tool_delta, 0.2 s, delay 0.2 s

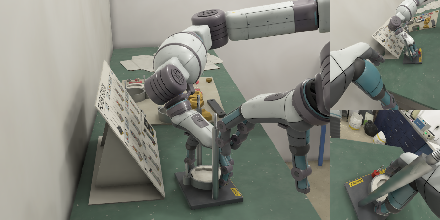R 87 571 1018, -1 100 -1, 74 0 -67, 83, tips 21 6 153, 30 110 155, 5 108 155. L 154 358 669, -4 97 23, 69 19 -70, 119, tips 22 14 152, 30 -130 154, 6 -130 154. Base. Camera 620, -1 36 93, 100 4 0

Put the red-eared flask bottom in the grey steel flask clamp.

R501500512500500500486t502536496i499478499m501485498 L500500500 B500500500
